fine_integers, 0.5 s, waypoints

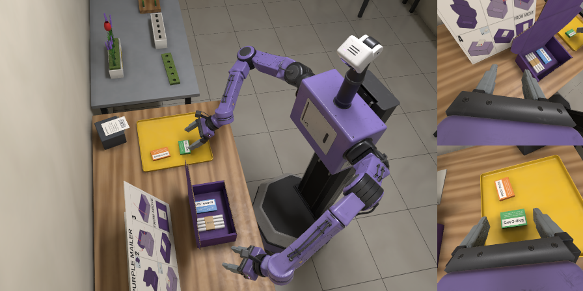R 552 -312 863, 72 -18 -67, -25 -97 0, 94. L 659 305 1019, 43 -60 -67, -81 -59 0, 54. Base. Camera 920 613 2274, -28 -49 -83, -90 43 5
55218,-31200,86306,27588,-3444,12352,9400,65900,30543,101855,22917,-11719,10187,5400,0,0,0

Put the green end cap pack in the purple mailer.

58181,-32071,79880,27611,-3435,12321,9400,65915,30538,101843,22918,-11717,10184,5400,-12,-1,-1
